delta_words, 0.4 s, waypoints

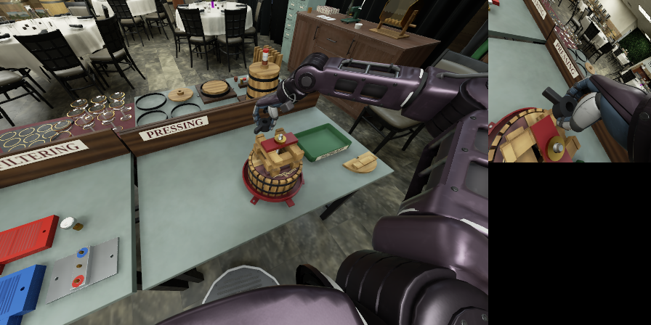R 64 337 424, 0 100 0, -78 0 63, 31, tips 12 15 104, 21 59 105, 5 58 105, -8 36 47, -18 35 43. Base. Head -14 52. Camera 1443, 0 78 62, 100 0 0

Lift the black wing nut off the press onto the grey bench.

R left 86 down 57 near 18 cw 7 close 15t504528492i498485496m500487495r500499500l500500500 B500500500
